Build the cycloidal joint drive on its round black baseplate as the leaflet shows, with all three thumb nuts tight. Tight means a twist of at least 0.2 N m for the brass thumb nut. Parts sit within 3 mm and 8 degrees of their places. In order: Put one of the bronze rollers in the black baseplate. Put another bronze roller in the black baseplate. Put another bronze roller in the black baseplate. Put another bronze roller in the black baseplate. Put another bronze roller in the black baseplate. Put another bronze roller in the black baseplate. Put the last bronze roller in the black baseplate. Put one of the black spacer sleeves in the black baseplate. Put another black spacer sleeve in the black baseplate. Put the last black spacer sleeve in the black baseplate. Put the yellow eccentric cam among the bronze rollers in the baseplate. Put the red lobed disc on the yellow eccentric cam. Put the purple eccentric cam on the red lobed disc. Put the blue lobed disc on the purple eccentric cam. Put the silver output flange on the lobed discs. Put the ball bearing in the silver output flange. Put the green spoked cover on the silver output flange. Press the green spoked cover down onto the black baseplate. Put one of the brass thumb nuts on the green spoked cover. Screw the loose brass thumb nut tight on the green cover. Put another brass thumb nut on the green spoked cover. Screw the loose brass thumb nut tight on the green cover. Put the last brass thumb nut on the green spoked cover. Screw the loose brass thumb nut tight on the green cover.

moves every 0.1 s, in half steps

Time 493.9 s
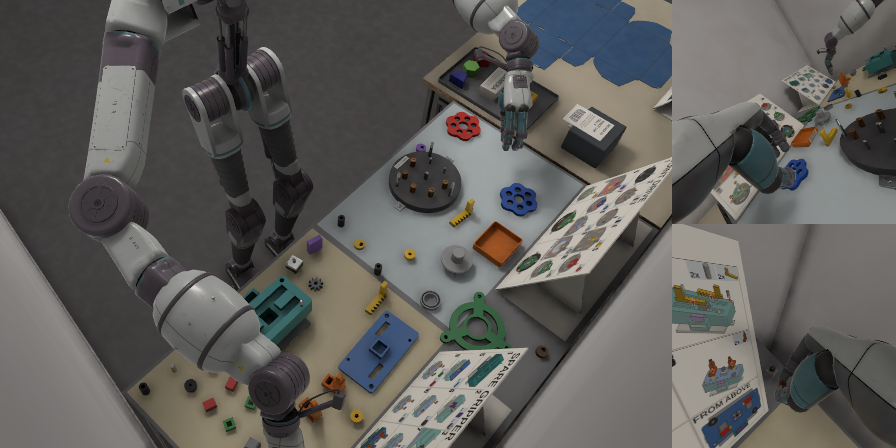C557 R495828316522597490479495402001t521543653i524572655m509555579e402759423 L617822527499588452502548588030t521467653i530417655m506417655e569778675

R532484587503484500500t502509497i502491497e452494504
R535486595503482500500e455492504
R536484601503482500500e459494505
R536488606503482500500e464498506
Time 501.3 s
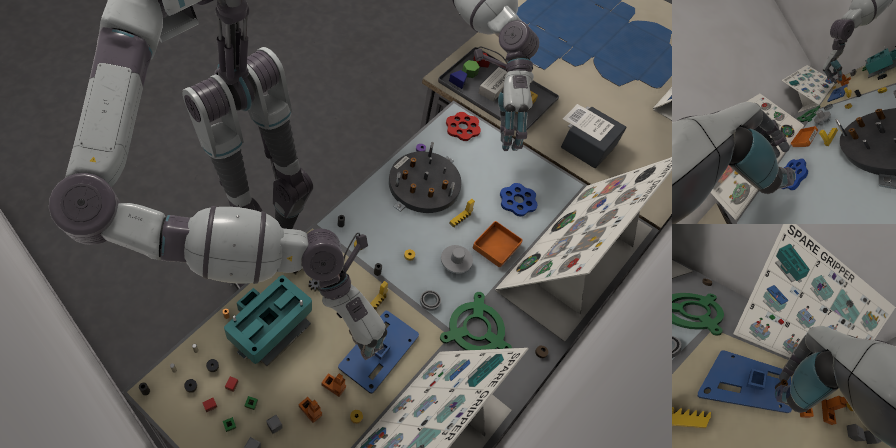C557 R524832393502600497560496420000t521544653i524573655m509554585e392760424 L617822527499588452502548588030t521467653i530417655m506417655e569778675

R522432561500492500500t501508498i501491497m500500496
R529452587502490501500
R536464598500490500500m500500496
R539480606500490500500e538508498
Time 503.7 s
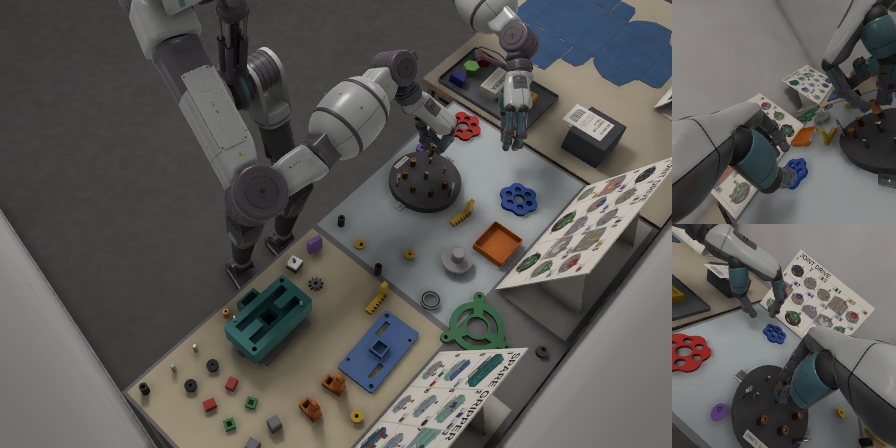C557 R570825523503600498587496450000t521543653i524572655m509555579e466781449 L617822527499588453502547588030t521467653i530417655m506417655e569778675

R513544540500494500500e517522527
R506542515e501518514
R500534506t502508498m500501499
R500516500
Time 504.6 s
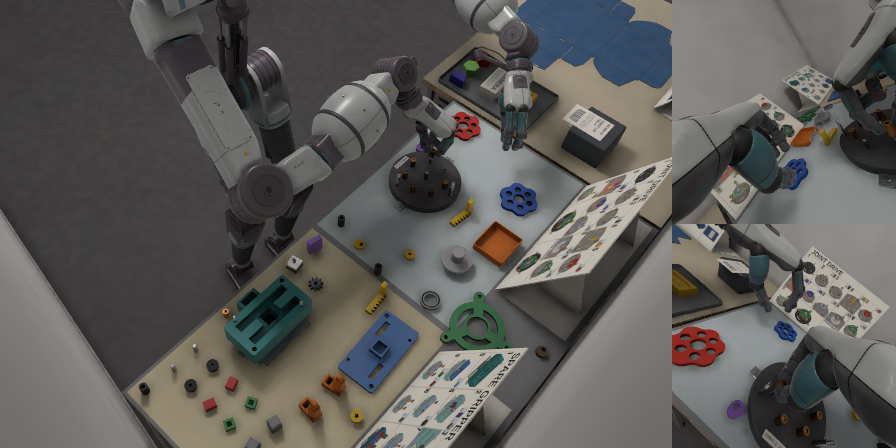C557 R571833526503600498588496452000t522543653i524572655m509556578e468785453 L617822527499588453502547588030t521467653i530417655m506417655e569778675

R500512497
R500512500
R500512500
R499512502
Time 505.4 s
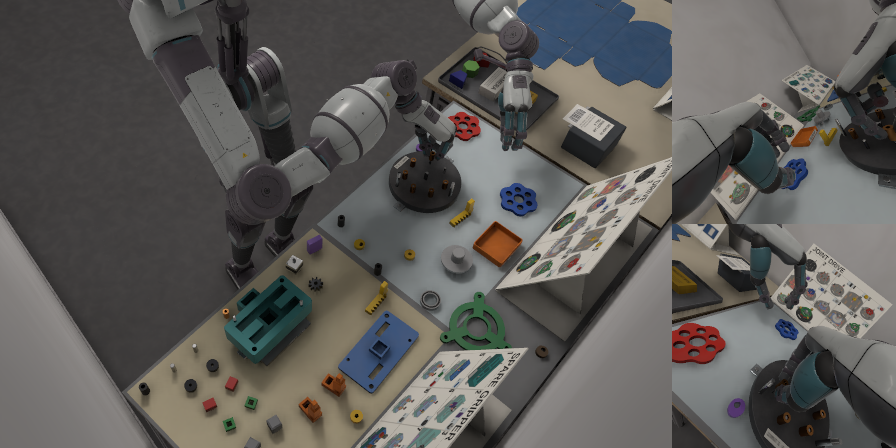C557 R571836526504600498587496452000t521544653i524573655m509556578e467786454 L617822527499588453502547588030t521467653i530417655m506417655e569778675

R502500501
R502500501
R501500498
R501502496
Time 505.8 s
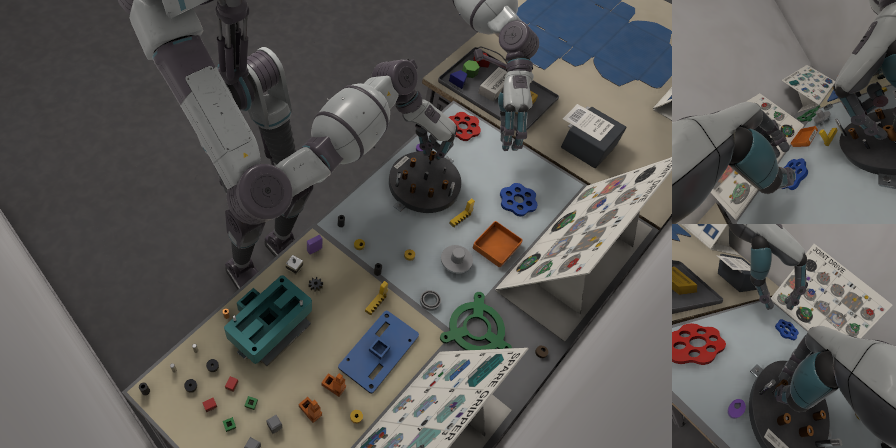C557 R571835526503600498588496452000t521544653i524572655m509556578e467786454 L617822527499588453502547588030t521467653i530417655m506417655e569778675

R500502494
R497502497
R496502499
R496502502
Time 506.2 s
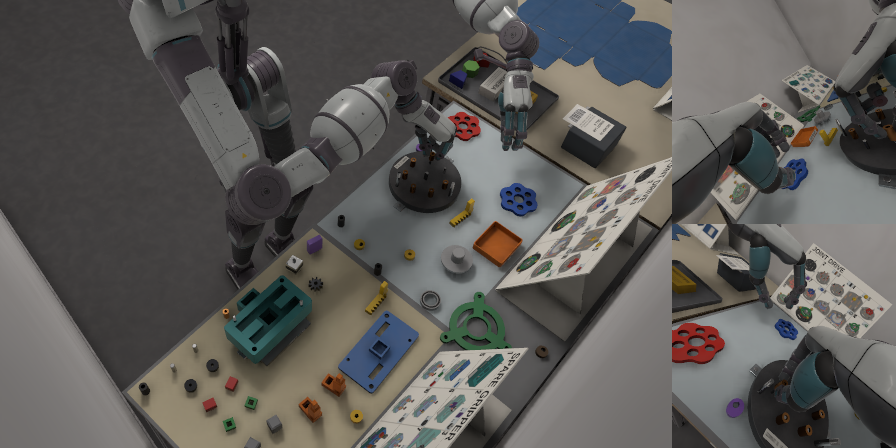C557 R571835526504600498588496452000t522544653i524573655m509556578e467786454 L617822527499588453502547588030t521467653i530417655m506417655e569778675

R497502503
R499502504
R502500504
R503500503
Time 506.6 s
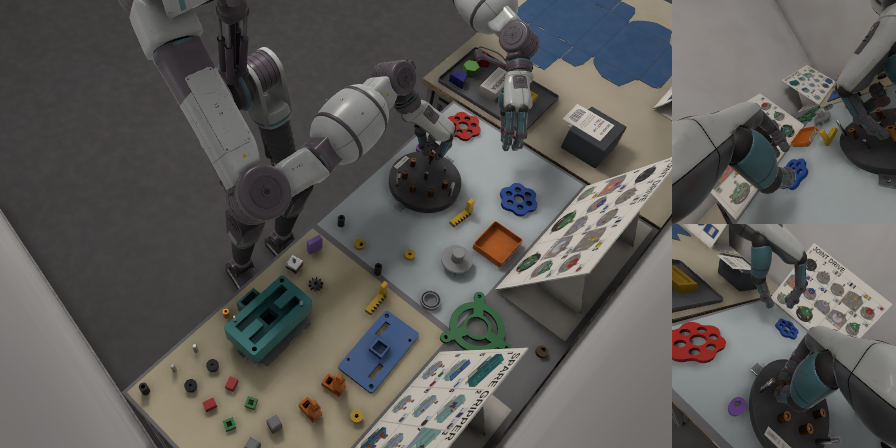C557 R571836526503600498587496452000t522544653i524573655m509556578e467787454 L617822527499588453502547588030t521467653i530417655m506417655e569778675

R503500500
R503504497
R500506497
hold
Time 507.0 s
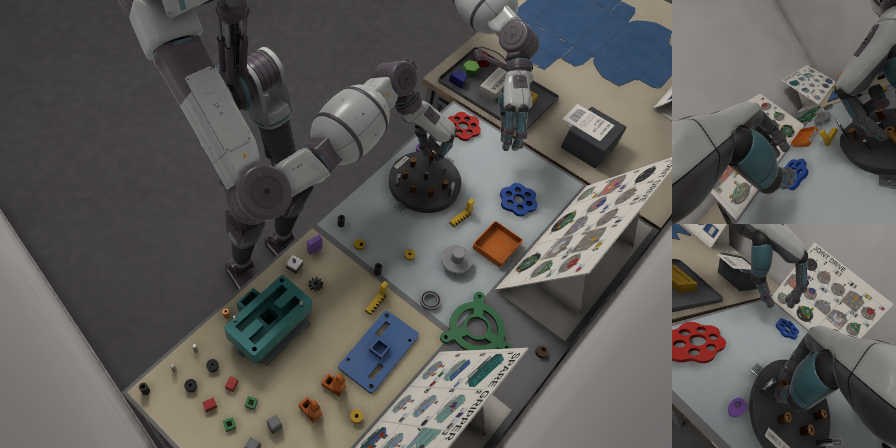C557 R571836526503600498588496452000t522543653i524572655m509556578e467787454 L617822527499588453502547588030t521467653i530417655m506417655e569778675

hold
hold
R501506498e501496498
R501514498e500498500
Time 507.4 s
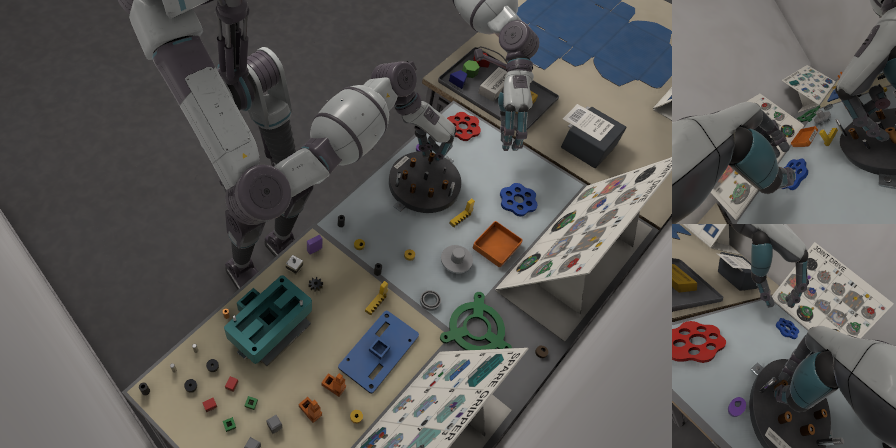C557 R571837526503600498588496452000t522543653i524572655m509556578e467787454 L617822527499588453502547588030t521467653i530417655m506417655e569778675

R500518500
R500520500
R501514498
R501508498
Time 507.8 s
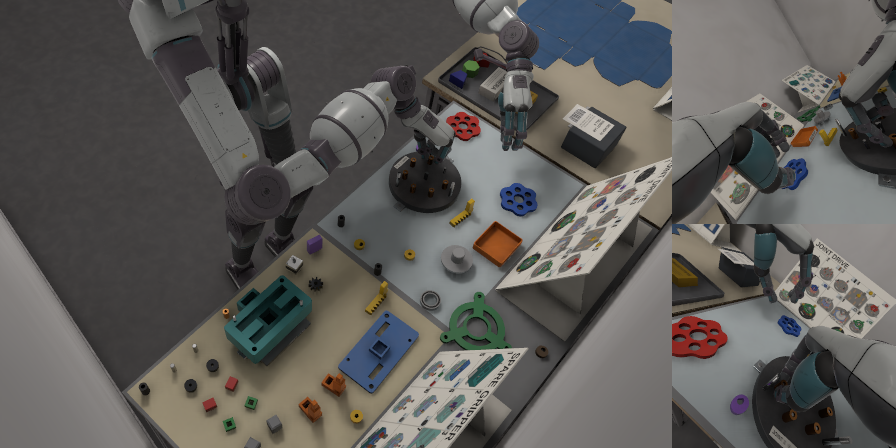C557 R571840526503600498588496452001t522543653i524572655m509556578e466788455 L617822527499588453502547588030t521467653i530417655m506417655e569778675

R501504498
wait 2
Rt501504499i501496499
Rt500501500i500500501
Rt500499500i500501500
hold
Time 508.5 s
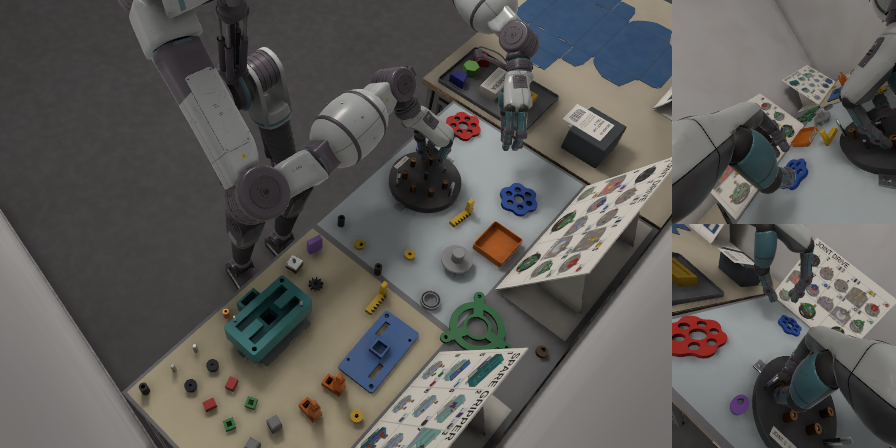C557 R571841526503600498588496452003t522541654i524572655m509556578e466788455 L617822527499588453502547588030t521467653i530417655m506417655e569778675

Rt500499499i500501499
Rt500499500i500502500
Rt500496500i499505500m500500501
Rt500493500i499508500m500500502
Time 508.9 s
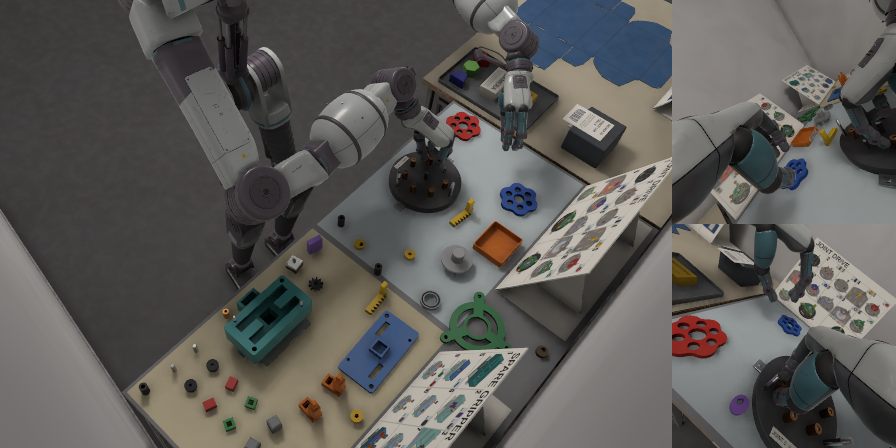C557 R571841526503600498588496452008t522538653i524576655m509556579e466788455 L617822527499588453502547588030t521467653i530417655m506417655e569778675

Rt500495500m500498509
Rt499498500m500499506
Rm500499508
Rm500500506
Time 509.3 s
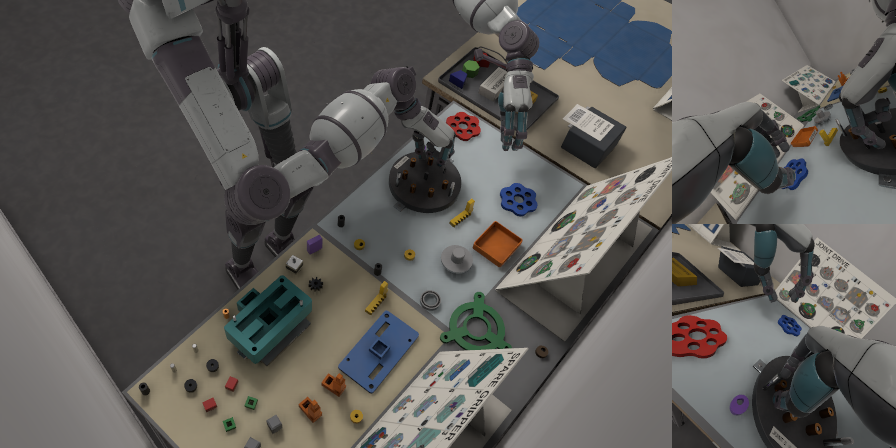C557 R571841526503600498588496452013t521534653i523581655m509554588e466788455 L617822527499588453502547588030t521467653i530417655m506417655e569778675

R500492500m500500506
R500478500
R500460500
R500444500e515474489
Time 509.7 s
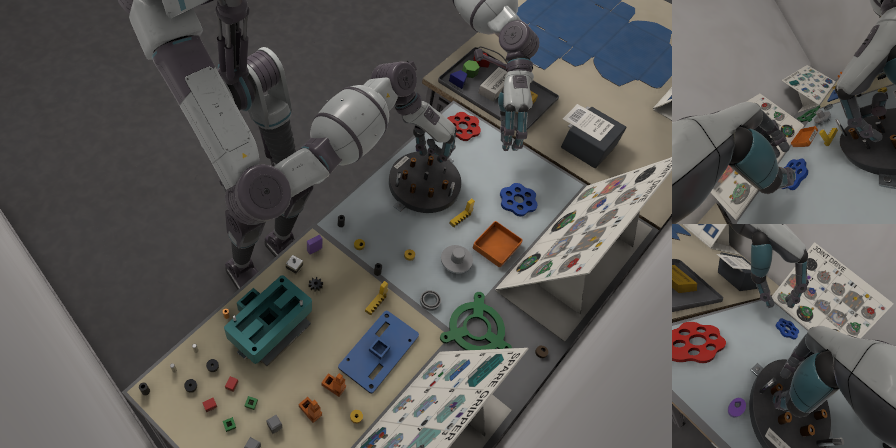C557 R571835526504600499587496452013t521534653i523581655m509554592e467787454 L617822527499588453502547588030t521467653i530417655m506417655e569778675

R500436500m499500501e519470487
R500436500e516472490
R500456500
R500476500
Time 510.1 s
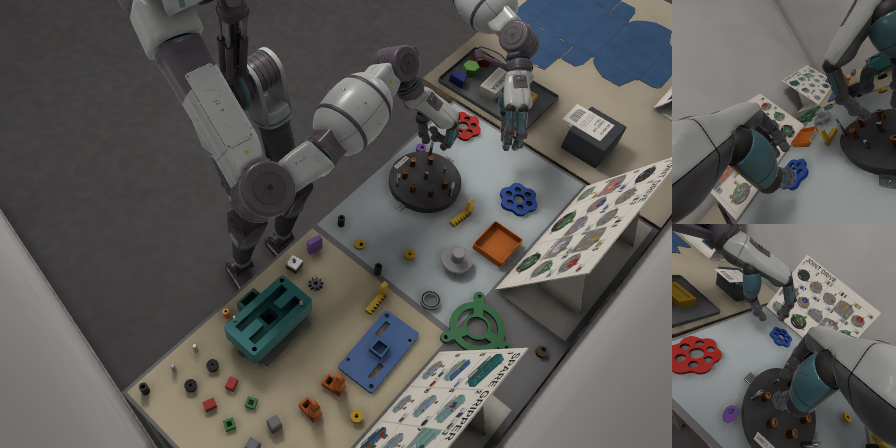C557 R571824526504600498588496452013t521534653i523581655m508554593e470781452 L617822527499588452502548588030t521467653i530417655m506417655e569778675

hold
R500500500
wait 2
R497500497 L498498496 B499502500
R495500493 L496498492 B499503500
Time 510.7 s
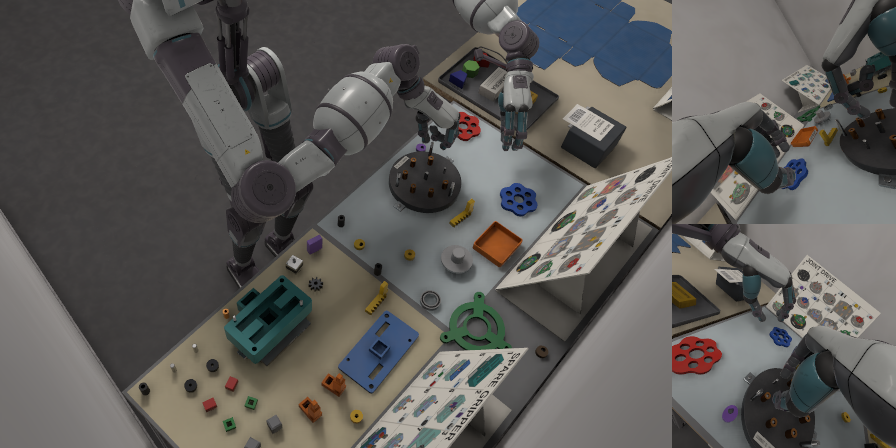C557 R571824526503600498588496452013t521534653i523581655m508554593e470781452 L617822527499588453502547588030t521467653i530417655m506417655e569778675

R495500491 L495500491 B498505500
R495502488 L493502489 B498507500
R492502485 L490502487 B497509500
R490500484 L490500484 B497510500
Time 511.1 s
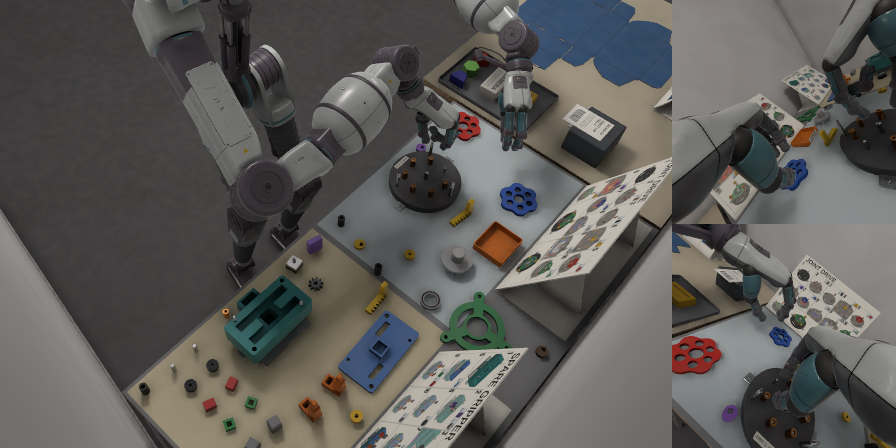C557 R571824526504600498587496452013t521534653i523581655m508554593e469781453 L617822527499588453502547588030t521467653i530417655m506417655e572778676

R488500480 L488500480 B496511500
R485500477 L487500476 B496512500
R485500474e478492479 L485498474 B495513500
R485500474e478490479 L485498474 B495515500
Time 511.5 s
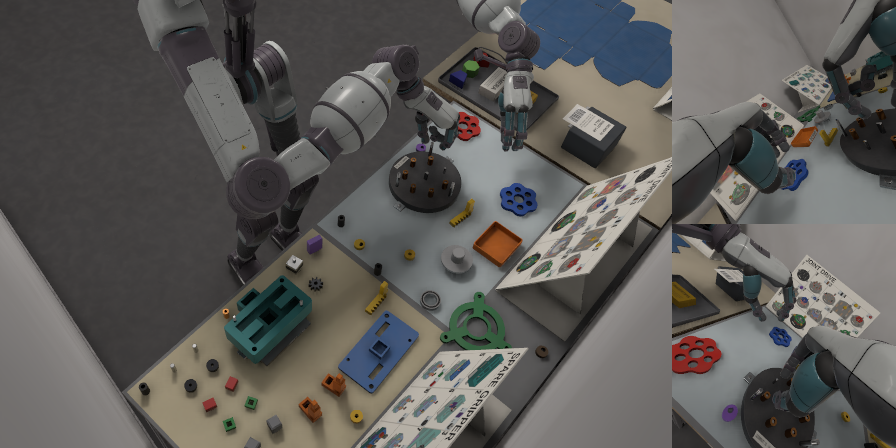C557 R571824526504600498587496452013t521534653i523581655m508554593e467781454 L617822526499588453502547588030t521467653i530417655m506417655e576779678

R485500474e475492479 L485500474 B495516500
R483500473e471492481 L483500473 B495516500
R485500472 L483500470 B494516500
R483500467 L482500469 B494516500
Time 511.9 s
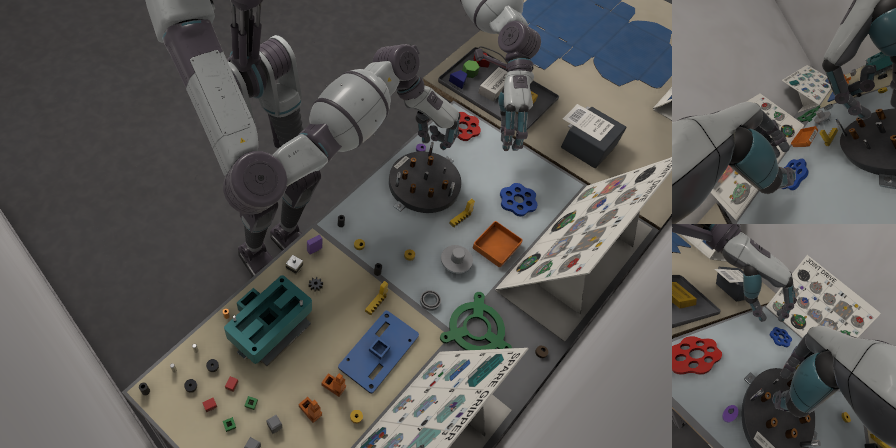C557 R571824526504600498587496452013t521534653i523581655m508554593e465779456 L617822527499588453502547588030t521467653i530417655m506417655e581780681

R482500472 L480500470 B495516500
R482500472 L483498473 B495515500
R486500473 L486500473 B495515500
R485500472 L485502474 B495514500
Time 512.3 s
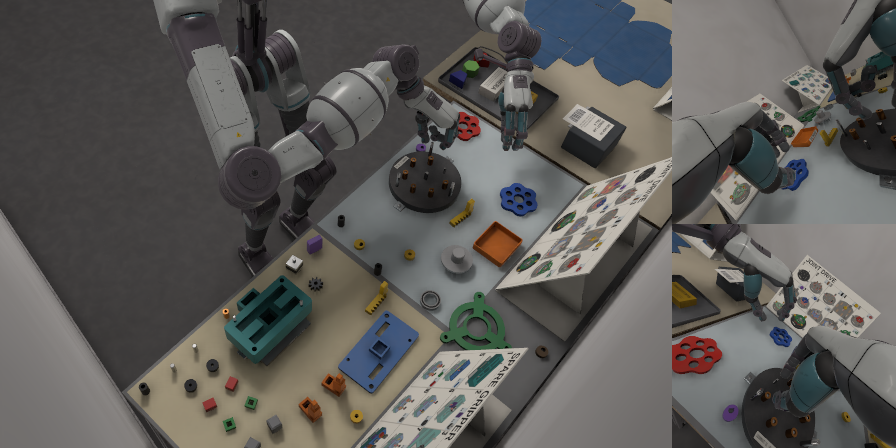C557 R571824526503600498588496452013t521534653i523581655m508554593e462778459 L617822527499588453502547588030t521467653i530417655m506417655e586782682

R485498474e477490484 L484500476 B495514500
R487500476e479488485 L485498477 B495513500
R488500480 L487500478 B496512500
R490500484 L490498481 B497510500
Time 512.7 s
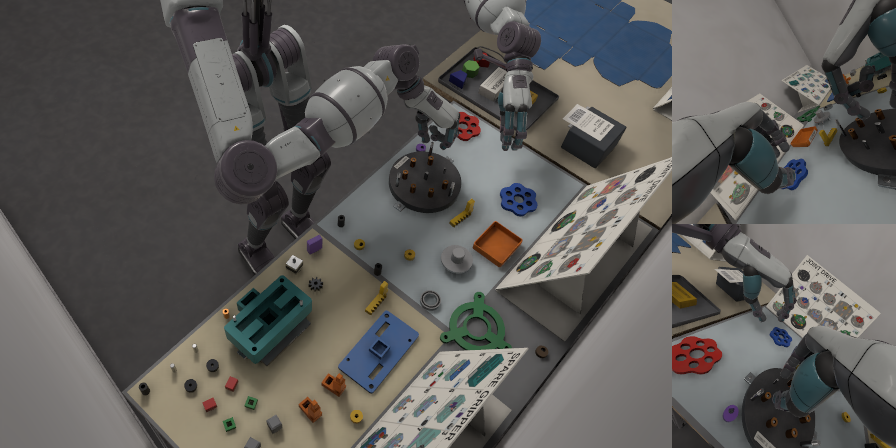C557 R571824526504600498588496452013t521534653i523581655m508554593e460776461 L617822527499588453502547588030t521467653i530417655m506417655e589785684

R490500484 L492500485 B497508500
R493500486 L493500486 B498507500
R493500489 L493500489 B498505500
R495500493 L495500493 B499504500
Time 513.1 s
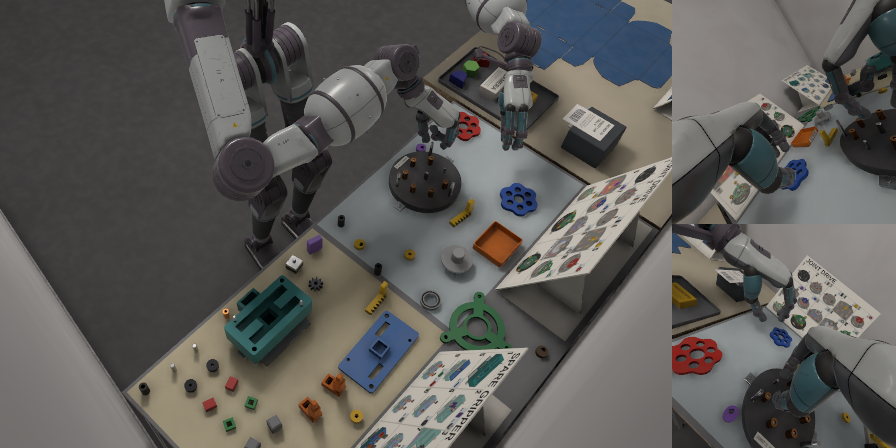C557 R571824526503600498588496452013t521534653i523581655m508554593e459776462 L617821527499588453502547588030t521467653i530417655m506417655e591787684

hold
hold
hold
hold
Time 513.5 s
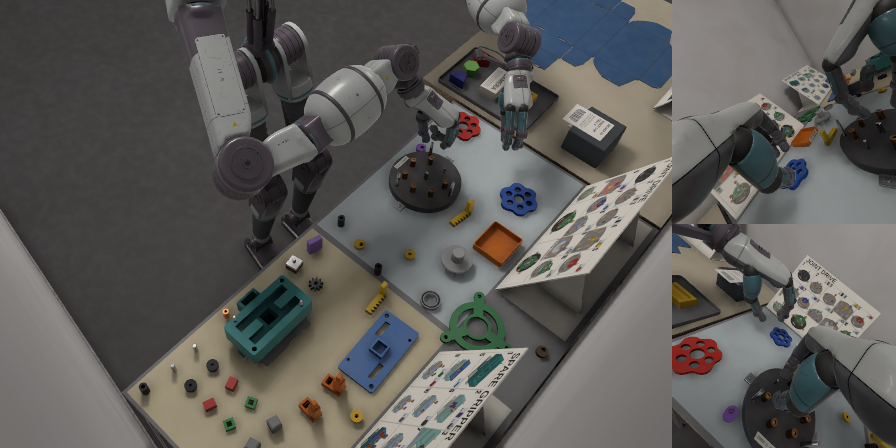C557 R571824526503600498588496452013t521534653i523581655m508554593e459776462 L617822527499588453502547588030t521467653i530417655m506417655e591787685

hold
R500500500 L500500500
hold
hold
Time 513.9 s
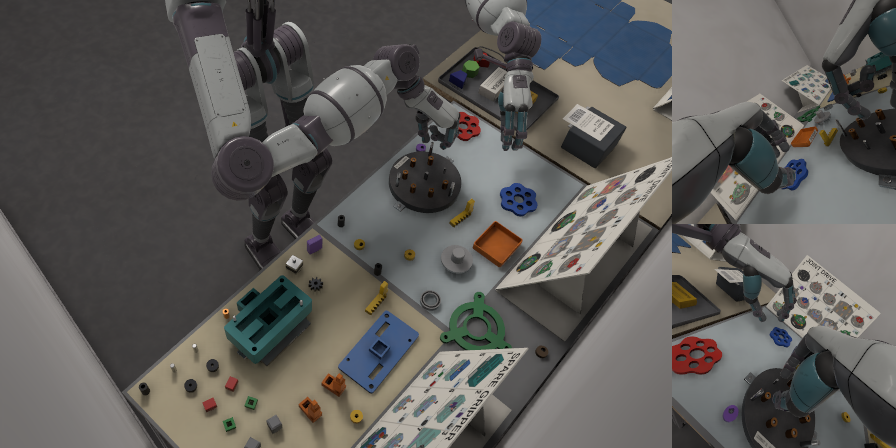C557 R571824526503600498588496452013t521534653i523581655m508554593e459776462 L617822527499588453502547588030t521467653i530417655m506417655e591787684

R489498488500504500500
R475498477500510500500
R459498465500514500500
R448500456500518500500e449498486
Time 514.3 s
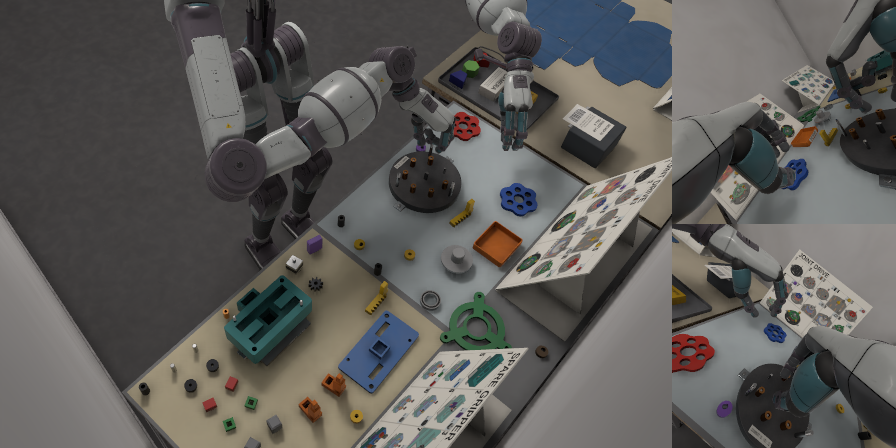C557 R566823522503600498585496447013t521534653i523581655m508554593e454776461 L617822527499588453502547588030t521467653i530417655m506417655e591787684

R437500444500522500500e436494483
R429500435500526500500e426494482
R423500430499530502500e419492484
R417500428499530502500e417490487
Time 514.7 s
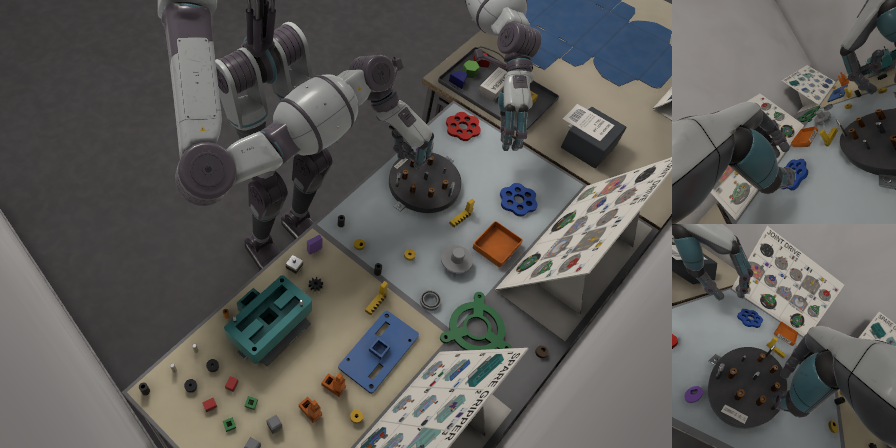C557 R552823509503600498573496432013t521534653i523581655m508554593e438775458 L617822527499588453502547588030t521467653i530417655m506417655e591787684

R417498428499530502500e414486488
R415504426499530502500e414486490
R418500426499530502500e414482493
R418500426499530502500e414480496
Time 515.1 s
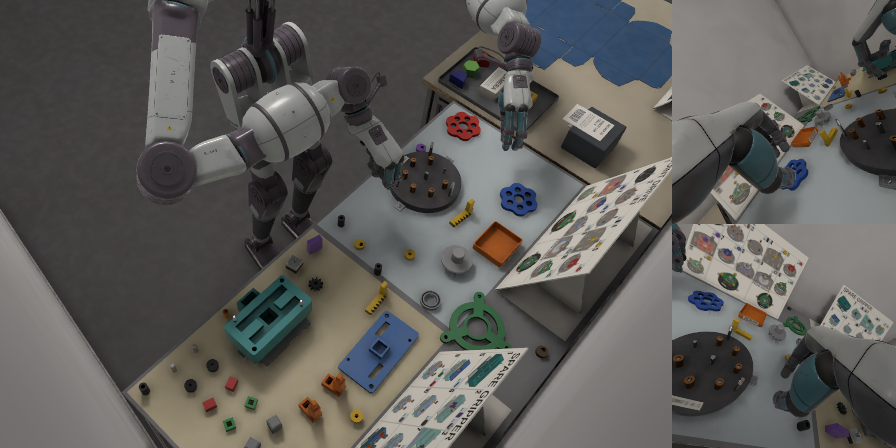C557 R534823494503600497557496418013t521534653i523581655m508554593e419772456 L617822527499588452502548588030t521467653i530417655m506417655e591787684

R418500426499532502500e415476499
R418500426499532502500e415474502
R418498426500530500500e417470503
R417502428500530503500e418470504
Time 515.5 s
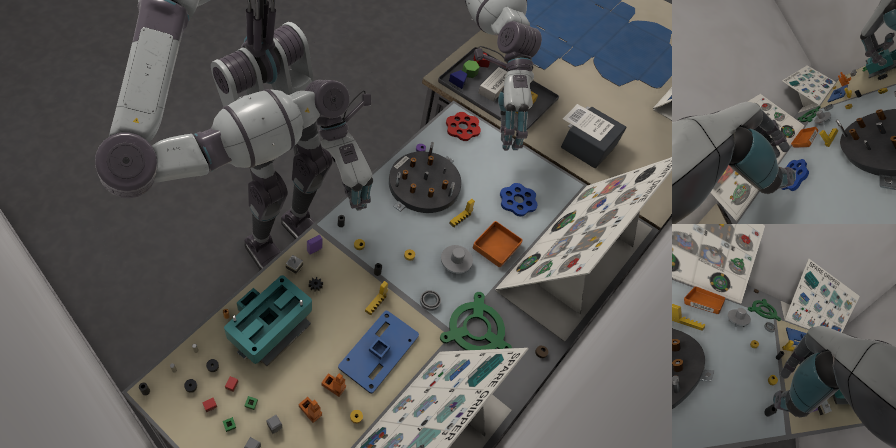C557 R519823480502600496540496408013t521534653i523581655m508554593e401766456 L617821527499588452502548588030t521467653i530417655m506417655e591787684

R415502426499530502500e423468508
R420496425499530502500e424464509
R418500426500530500500e426462514
R418500426500532500500e430462515
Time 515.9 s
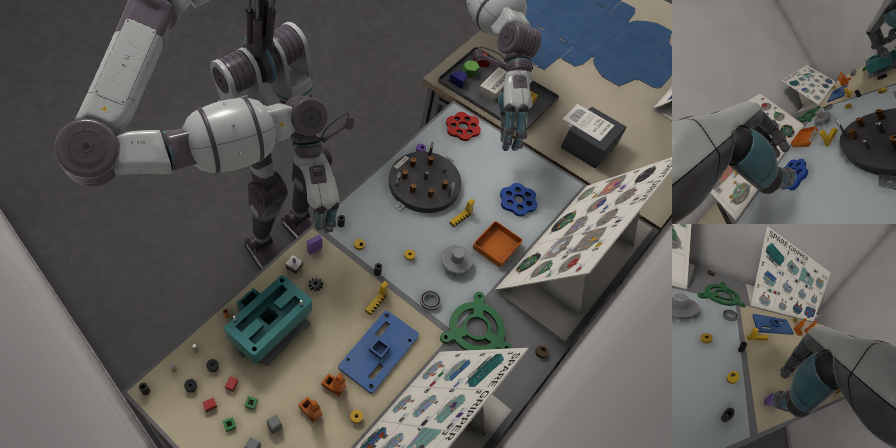C557 R500823463501600496516496401013t521534653i523581655m508554593e384759458 L617822527499588453502547588030t521467653i530417655m506417655e591787684

R418500426499532502500e435462516
R418500426499530502500e439462517
R418500426499530502500e442460516
R417500425499530502500
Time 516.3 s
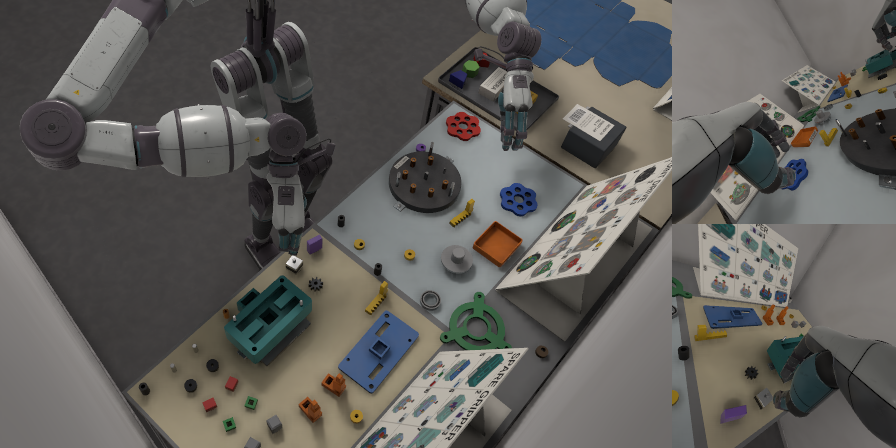C557 R482823448500600496494496400013t521534653i523581655m508554593e371750462 L617822527499588453502547588030t521467653i530417655m506417655e591787684

R417498428500530500500
R417500428500530500500
R417504428499530502500
R418510426499530502500
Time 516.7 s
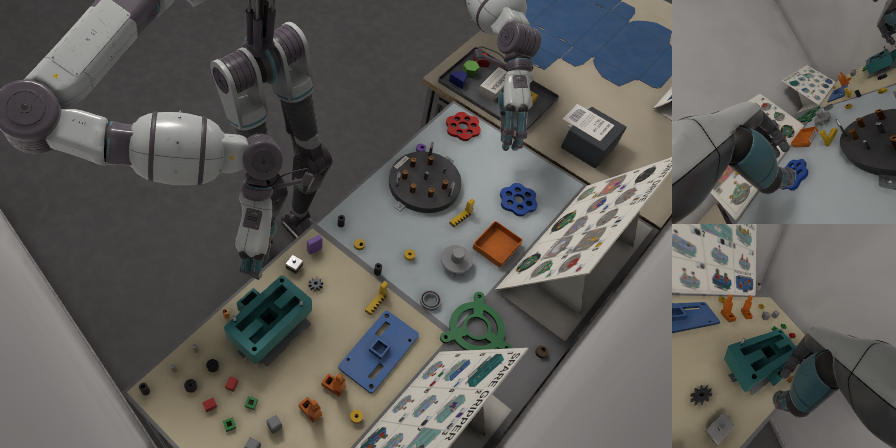C557 R467823434500600496475496403013t521534653i523581655m508554593e360743466 L617822527499588453502548588030t521467653i530417655m506417655e591787684

R423520430500530500500
R431532437500528500500
R447544451499526502500
R463552466499522502500e509510495
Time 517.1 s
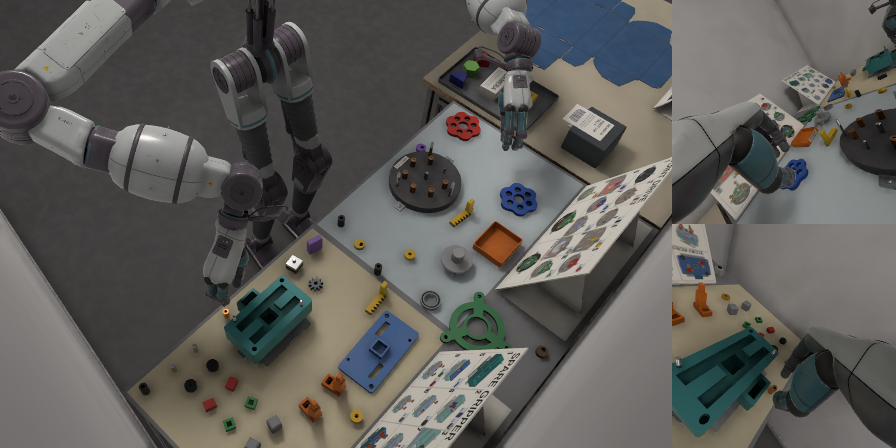C557 R450830419498600497453496412013t521534653i523581655m508554593e356741469 L617822527499588453502547588030t521467653i530417655m506417655e591787684

R481550482499516502500
R492540491500512500500
R498522499
hold
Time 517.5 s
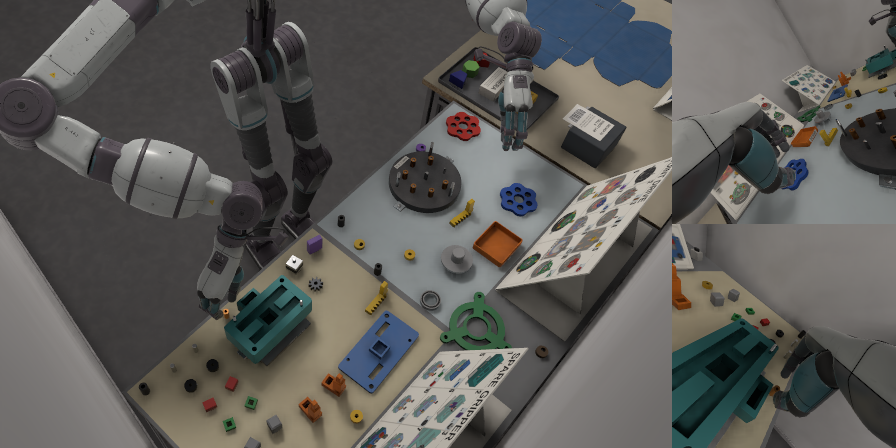C557 R447838417498600497445497416013t521534653i523581655m508554593e359744467 L617822527499588453502547588030t521467653i530417655m506417655e591787684

hold
hold
hold
hold
R500502500
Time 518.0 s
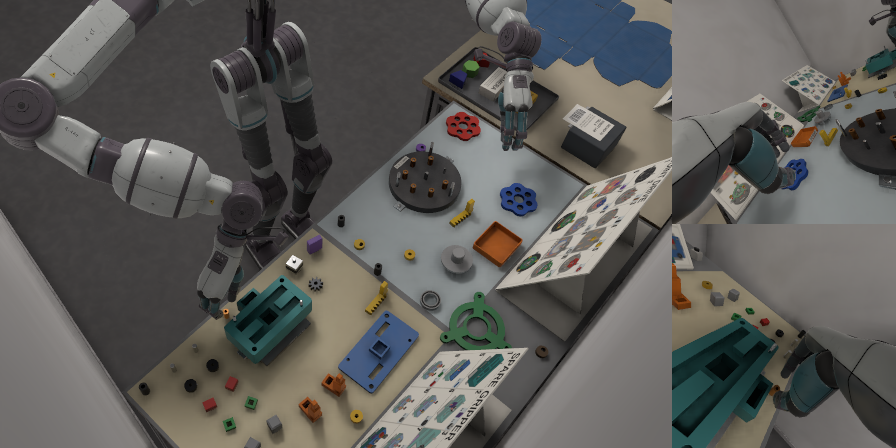C557 R447838417498600497445496416013t521534653i523581655m508554593e359744467 L617822527499588453502547588030t521467653i530417655m506417655e591787684

R500504500
hold
hold
hold
R501504498
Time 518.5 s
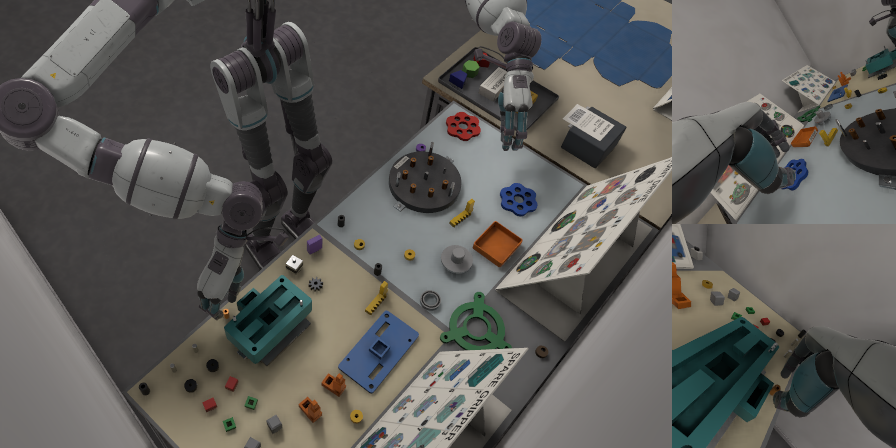C557 R447839417498600497445496416013t521534653i523581655m508554593e359744467 L617822527499588453502547588030t521467653i530417655m506417655e591787684

R501510498
R501514498
R501516498
R500516500
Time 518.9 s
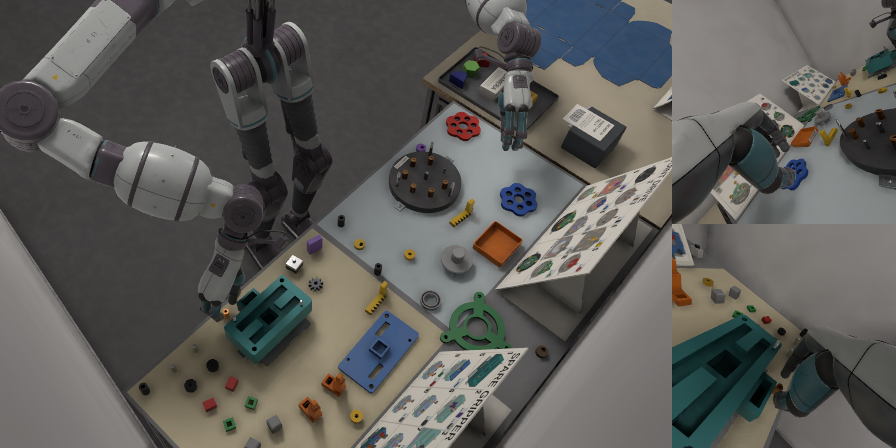C557 R448841416498600497445496416013t521534653i523581655m508554593e360745467 L617822527499588453502547588030t521467653i530417655m506417655e591787684

R500518500
R500516500
R500514500
R500508500
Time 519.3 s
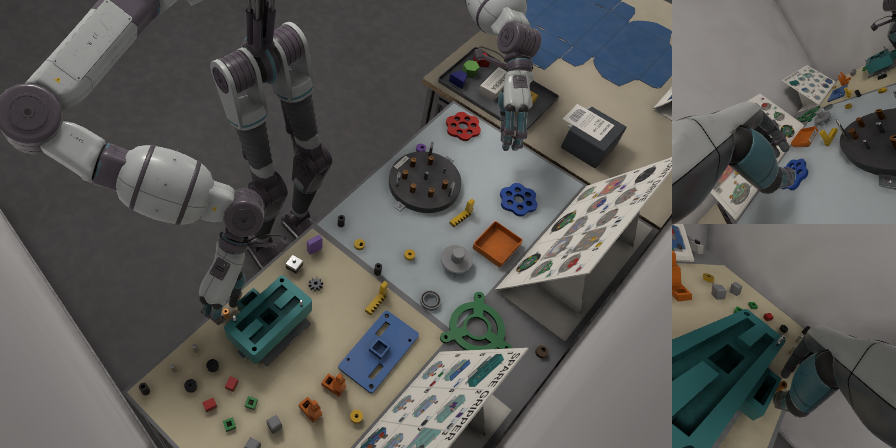C557 R448844416498600497445496416013t521534653i523581655m508554593e360747467 L617822527499588453502547588030t521467653i530417655m506417655e591787684

R500506500
hold
hold
hold
Rt500502500i500499500
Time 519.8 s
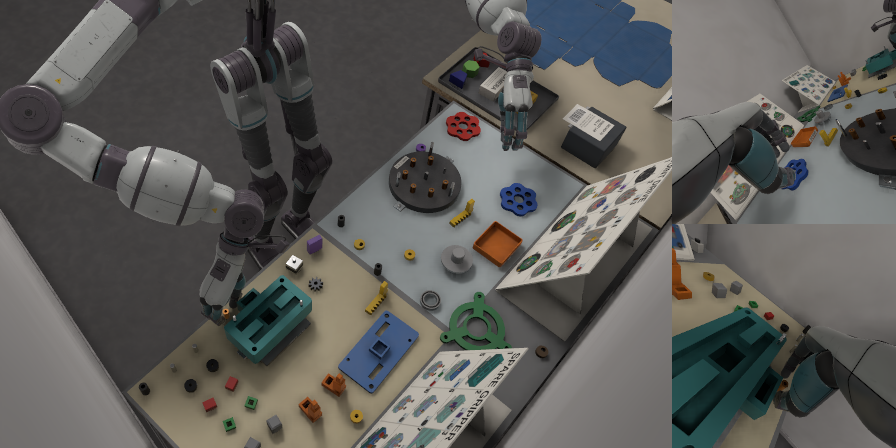C557 R448845416498600497446496416013t521534653i523581655m508554593e361747467 L617822527499588453502547588030t521467653i530417655m506417655e591787684

Rt500505500i500495500
Rt500505500i500492500
Rt500505500i500495500
Rt500504500i501495500
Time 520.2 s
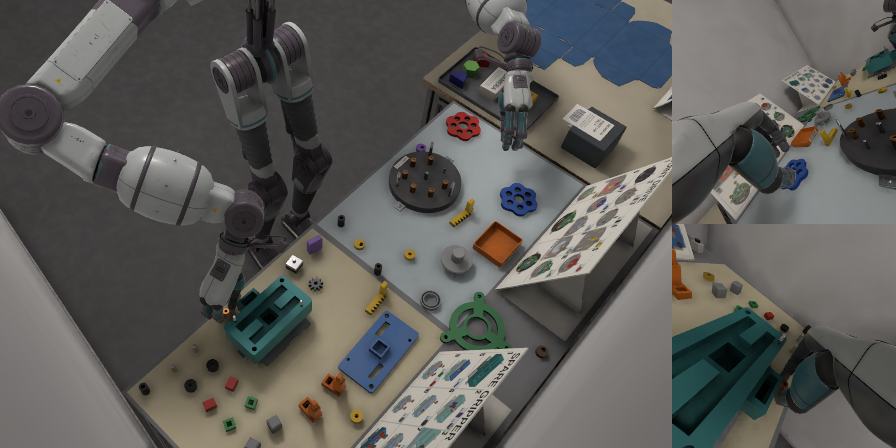C557 R448845416498600497445496416004t521540653i524575655m508554593e361747467 L617822527499588453502547588030t521467653i530417655m506417655e591787684

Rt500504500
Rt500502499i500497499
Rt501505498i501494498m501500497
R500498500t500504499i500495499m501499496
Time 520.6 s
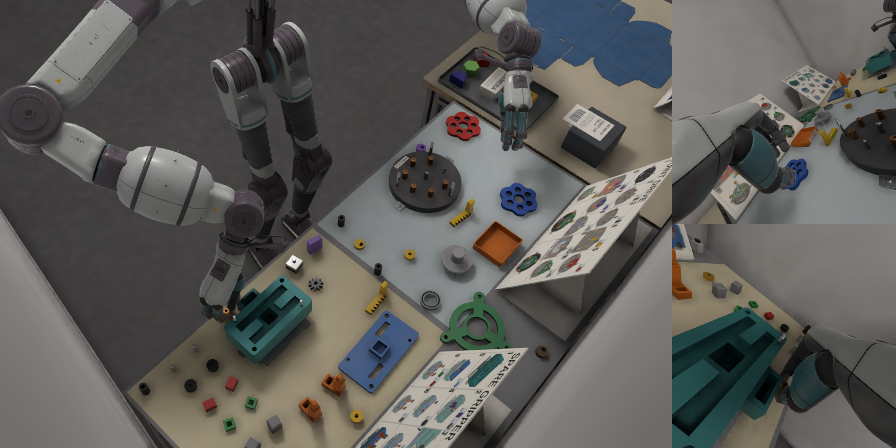C557 R448845416498600497445496416000t522542653i524572654m509554591e361747467 L617822527499588453502547588030t521467653i530417655m506417655e591787684

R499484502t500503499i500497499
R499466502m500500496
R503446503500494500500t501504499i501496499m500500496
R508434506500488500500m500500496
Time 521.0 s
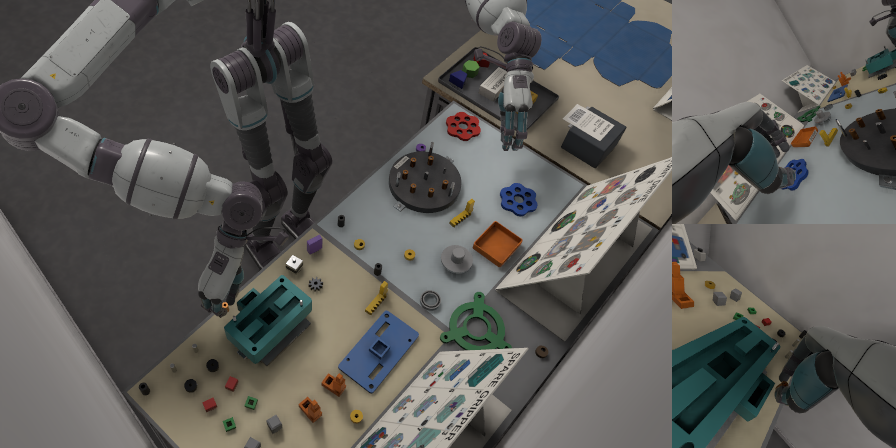C557 R448837417498600497448496415000t521542653i524572655m509554586e359744468 L617822527499588453502547588030t521467653i530417655m506417655e591787684

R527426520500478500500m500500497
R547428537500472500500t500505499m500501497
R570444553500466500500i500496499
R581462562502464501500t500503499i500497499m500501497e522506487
